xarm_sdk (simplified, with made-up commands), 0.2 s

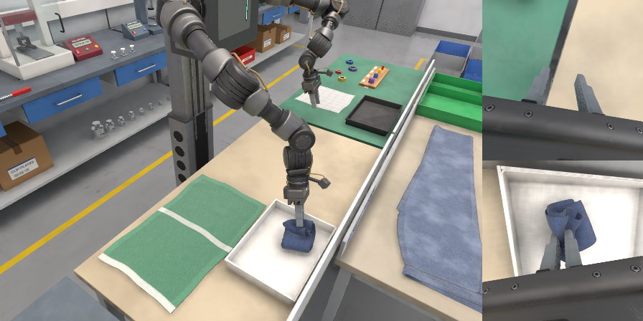R 644 -378 918, 33 -31 -89, 15 -91 38, 8. L 407 288 975, 34 3 -94, 9 -100 0, 40. Base. Camera 848 -1076 1692, -42 67 -61, 84 55 3
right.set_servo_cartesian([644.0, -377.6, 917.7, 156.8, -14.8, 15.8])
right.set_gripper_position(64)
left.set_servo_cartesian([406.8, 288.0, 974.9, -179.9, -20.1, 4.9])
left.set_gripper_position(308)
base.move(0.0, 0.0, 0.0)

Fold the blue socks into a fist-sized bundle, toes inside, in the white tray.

right.set_servo_cartesian([643.7, -372.0, 904.5, 155.2, -14.6, 16.4])
right.set_gripper_position(35)
left.set_servo_cartesian([406.7, 288.0, 974.9, -180.0, -20.1, 5.0])
